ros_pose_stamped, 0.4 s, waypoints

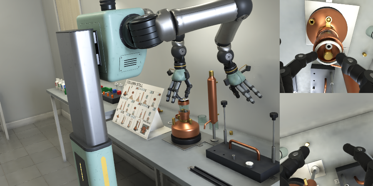R 623 -205 231, 35 -11 -93, -22 -97 3, 57, tips 0 -38 145, 23 103 129, 0 36 147, -23 102 130. L 419 5 248, 1 -1 -100, 100 0 1, 30, tips 0 25 144, 23 -80 144, 0 -22 145, -23 -84 143. Base. Camera -519 -1119 674, 50 83 -26, 83 -54 -11
right_pose: {position: {x: 0.6227, y: -0.2055, z: 0.2308}, orientation: {x: 0.976, y: -0.107, z: 0.185, w: 0.038}}
right_gripper: {position: 0.0571}
right_thumb: {thumb_x: 0.0000, thumb_y: -0.0384, thumb_z: 0.1450}
right_index: {index_x: 0.0230, index_y: 0.1026, index_z: 0.1291}
right_middle: {middle_x: 0.0000, middle_y: 0.0363, middle_z: 0.1471}
right_ring: {ring_x: -0.0230, ring_y: 0.1021, ring_z: 0.1295}
left_pose: {position: {x: 0.4189, y: 0.0050, z: 0.2476}, orientation: {x: 0.706, y: 0.708, z: 0.001, w: 0.006}}
left_gripper: {position: 0.0300}
left_thumb: {thumb_x: 0.0000, thumb_y: 0.0253, thumb_z: 0.1443}
left_index: {index_x: 0.0230, index_y: -0.0802, index_z: 0.1444}
left_middle: {middle_x: 0.0000, middle_y: -0.0223, middle_z: 0.1455}
left_ring: {ring_x: -0.0230, ring_y: -0.0836, ring_z: 0.1430}
base: {forward: 0.0000, left: 0.0000, turn_left: 0.000}

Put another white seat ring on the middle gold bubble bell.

right_pose: {position: {x: 0.6228, y: -0.2057, z: 0.2308}, orientation: {x: 0.976, y: -0.107, z: 0.185, w: 0.038}}
right_gripper: {position: 0.0574}
right_thumb: {thumb_x: 0.0000, thumb_y: -0.0388, thumb_z: 0.1451}
right_index: {index_x: 0.0230, index_y: 0.1024, index_z: 0.1298}
right_middle: {middle_x: 0.0000, middle_y: 0.0367, middle_z: 0.1471}
right_ring: {ring_x: -0.0230, ring_y: 0.1020, ring_z: 0.1296}
left_pose: {position: {x: 0.4186, y: 0.0048, z: 0.2373}, orientation: {x: 0.706, y: 0.708, z: 0.001, w: 0.006}}
left_gripper: {position: 0.0154}
left_thumb: {thumb_x: 0.0000, thumb_y: 0.0180, thumb_z: 0.1422}
left_index: {index_x: 0.0230, index_y: -0.0798, index_z: 0.1445}
left_middle: {middle_x: 0.0000, middle_y: -0.0109, middle_z: 0.1420}
left_ring: {ring_x: -0.0230, ring_y: -0.0832, ring_z: 0.1432}
base: {forward: 0.0001, left: 0.0000, turn_left: 0.000}
